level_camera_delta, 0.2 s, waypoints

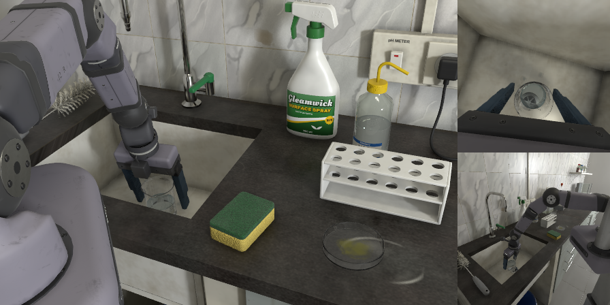R -194 647 853, 7 97 23, 95 0 -30, 103. Camera 1346, -3 53 85, 100 6 0

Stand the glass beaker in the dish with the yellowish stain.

R500500499500500499500
